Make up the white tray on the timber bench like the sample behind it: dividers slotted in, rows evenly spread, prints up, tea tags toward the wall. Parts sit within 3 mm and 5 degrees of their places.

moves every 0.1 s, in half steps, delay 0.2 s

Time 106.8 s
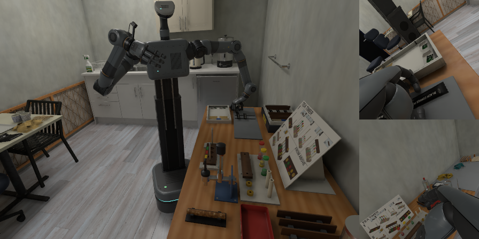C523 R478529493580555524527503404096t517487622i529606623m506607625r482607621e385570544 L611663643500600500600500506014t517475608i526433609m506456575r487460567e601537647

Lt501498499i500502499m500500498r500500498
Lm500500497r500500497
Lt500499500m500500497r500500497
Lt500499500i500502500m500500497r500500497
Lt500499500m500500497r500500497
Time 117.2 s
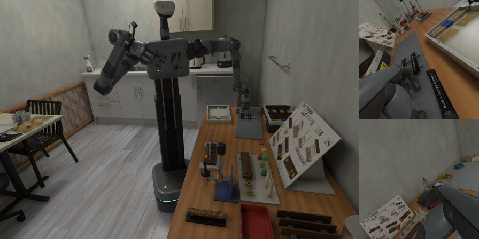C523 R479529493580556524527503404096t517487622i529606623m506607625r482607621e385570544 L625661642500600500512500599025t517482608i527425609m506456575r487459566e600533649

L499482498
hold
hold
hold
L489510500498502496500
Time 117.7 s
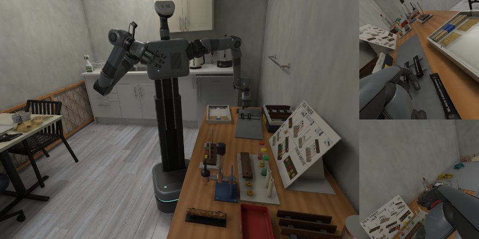C523 R479529493580556524527503404096t517487622i529606623m506607625r482607621e385570544 L625658642500600500512500599025t517482608i527425609m506456575r487459566e601530648

L480518498497504493500
L477520497499506492500
L480518498499506494500
L485514500
L488512503
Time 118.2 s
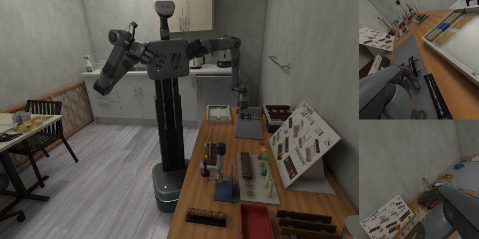C523 R479529493580556524527503404096t517487622i529606623m506607625r482607621e385570544 L621661641505600499516501599025t517482608i527425609m506456575r487459566e600531649

L488508503
L488502503
L487500506
L487502506
L486502504
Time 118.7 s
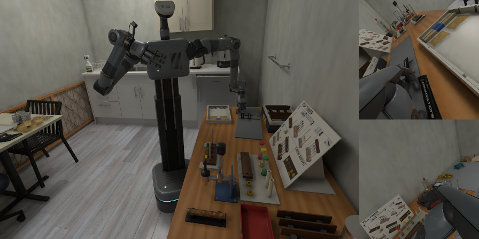C523 R479529493580556524527503404096t517487622i529606623m506607625r482607621e385570544 L618663642505600499516501599025t517482608i527425609m506456575r487459566e600532650

L488502503
L493504503i500499500
L494504502
L494504502
L494500502
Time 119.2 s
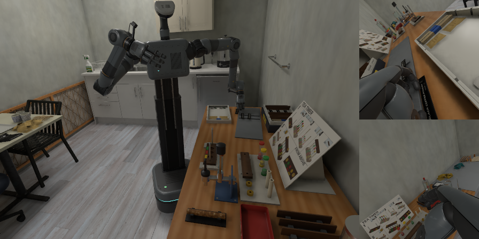C523 R479529493580556524527503404096t517487622i529606623m506607625r482607621e385570544 L615663643505600498516501599025t517482608i527425609m506456575r487459566e600532650

L494494502
L494486501
L494482501i500501500
L496482502
L498490501
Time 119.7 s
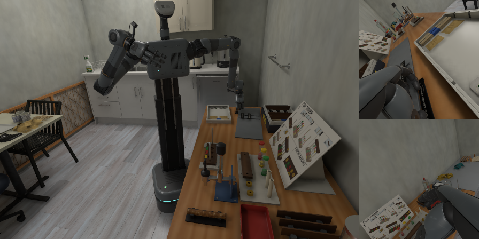C523 R479529493580556524527503404096t517487622i529606623m506607625r482607621e385570544 L614661643505600499516501599025t517482608i527425609m506456575r487459566e600529649

hold
hold
L500514500497502503500
L497524499493502505500
L497524499
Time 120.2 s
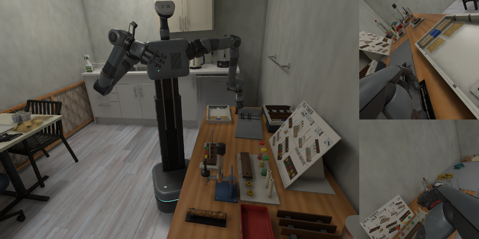C523 R479529493580556524527503404096t517487622i529606623m506607625r482607621e385570544 L614661644504600498517501599025t517482608i527425609m506456575r487459566e600530649

L500518500
hold
hold
L499502498
hold
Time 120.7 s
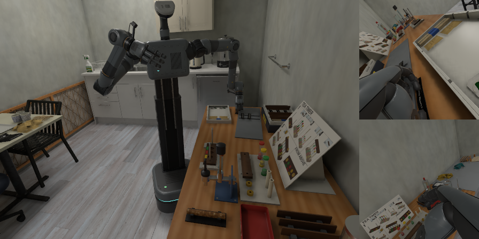C523 R478529493580555524527503404096t517487622i529606623m506607625r482607621e385570544 L613665643503600496517504599025t517482607i527425609m506456575r487459566e599534652

hold
Li500499500
Lt500501501
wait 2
Lt501501501
hold
L496502485
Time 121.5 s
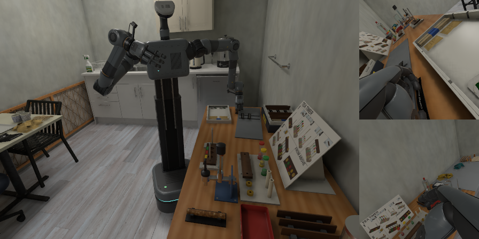C523 R478529493580555524527503404096t517487622i529606623m506607625r482607621e385570544 L613665643503600496517504599025t517482608i527425609m506456575r487459566e599534652

L489502463
L484502448
L482502442
L481502441
L481502441
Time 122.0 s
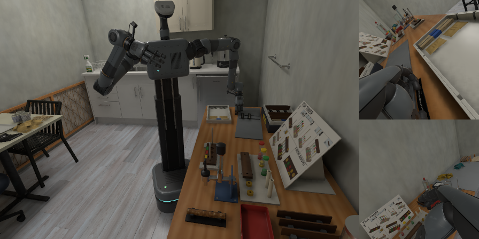C523 R478529493580555524527503404096t517487622i529606623m506607625r482607621e385570544 L610665634503600496517503599026t518483608i527425609m506456575r487459566e600532649

L481502441t499500500
L481502441
L479502441
L480502443
L482500442t500500501
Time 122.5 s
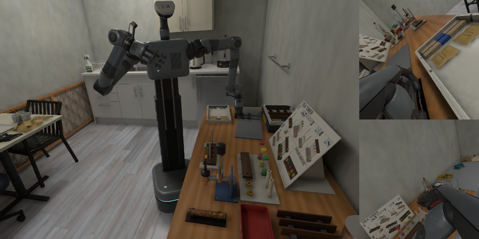C523 R479529493580556524527503404096t517487622i529606623m506607625r482607621e385570544 L605665619503600496517504599026t517483607i527425609m506456575r487459566e601530646

L482500442
L480502443
L480502443
L481502441
L480502439
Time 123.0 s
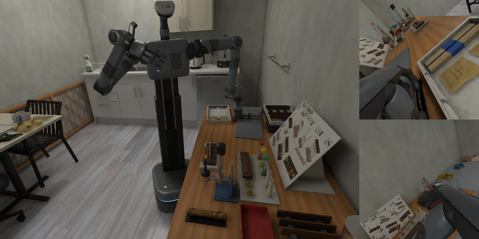C523 R478529493580556524527503404096t517487622i529606623m506607625r482607621e385570544 L600665605503600496517503599026t517483608i527425609m506456575r487459566e602530644

L480502443e504512490
L482502442t501499500e504512490
L483502444e504516490
L480502443
L480500443
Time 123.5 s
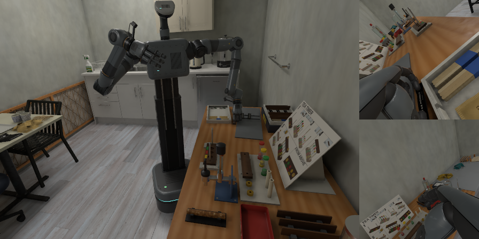C523 R479529493580556524527503404096t517487622i529606623m506607625r482607621e385570545 L595665589503600496517504599026t517483607i527425609m506456575r487459566e603533641

L480500443
L481500445
L481500450
L476500460501498502500
L469500474501494502500
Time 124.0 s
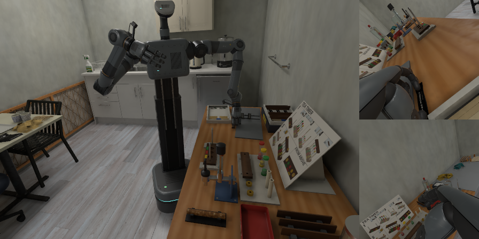C523 R479529493580556524527503404096t517487622i529606623m506607625r482607621e385570545 L590665574503600496517504598025t518483608i527425609m506456575r487459566e605536635

L469500483500492500500
L473502488500492500500
L484502494
L493500499
hold
